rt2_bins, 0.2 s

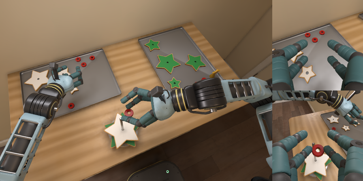R 410 82 241, 28 85 -44, 95 -31 0, 36, tips 19 -26 131, 19 26 131, -19 20 134, -19 -19 133. L 686 231 133, 78 -37 -50, -42 -91 0, 36, tips 19 26 131, 19 -26 131, -19 -28 132, -19 29 131. Base. Camera 270 129 668, 41 -19 -89, -37 -93 4

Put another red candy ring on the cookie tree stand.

0 127 140 127 127 128 128 174 128 128 128 128 128 128 128 128 128 128 128 128 128 128 128 128 128 128 174 128 128 128 128 128 128 128 128 128 128 128 128 128 128 128
